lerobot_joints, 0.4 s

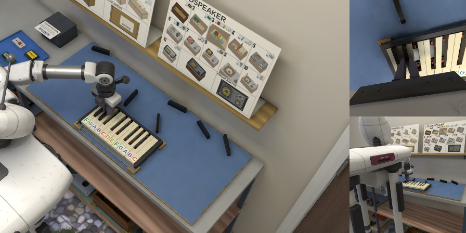R joints -77 110 76 122 66 92 -49, 612 75 56, 0 1 -100, 0 -100 -1, 9. Torso joints 448. Base. Camera -78 -715 1480, 48 33 -81, 65 -76 7
{"j1.pos": -76.8, "j2.pos": 109.6, "j3.pos": 75.6, "j4.pos": 122.5, "j5.pos": 66.3, "j6.pos": 91.7, "j7.pos": -48.6, "grip.pos": 8, "t1.pos": 448.2, "forward.pos": 0.0, "left.pos": 0.0, "turn_left.pos": 0.0}

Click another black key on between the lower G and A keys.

{"j1.pos": -76.9, "j2.pos": 109.6, "j3.pos": 75.5, "j4.pos": 122.6, "j5.pos": 66.3, "j6.pos": 91.6, "j7.pos": -48.7, "grip.pos": 22, "t1.pos": 447.6, "forward.pos": 0.0, "left.pos": -0.1, "turn_left.pos": 0.0}
